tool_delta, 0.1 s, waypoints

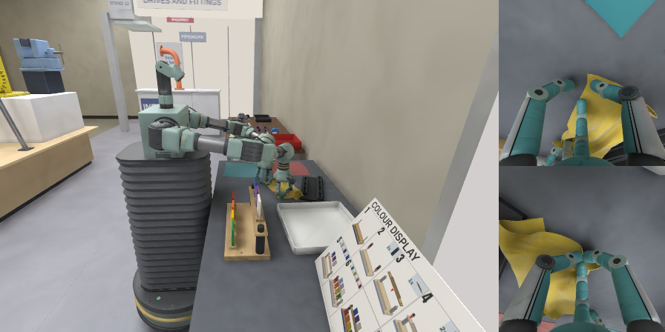R 178 604 1121, 1 100 0, -99 1 11, 2, tips 0 -8 144, 7 5 144, -9 6 143. L 102 601 1277, 1 100 0, 35 0 94, 29, tips 0 23 147, 19 -11 147, -20 -12 147. Base. Camera 617, 1 37 93, 100 -1 0

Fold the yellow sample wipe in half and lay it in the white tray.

R500501503499500500499t500514491i482489487m516490489 L500501501500500500529t500519500i513493500m483492500 B500500500
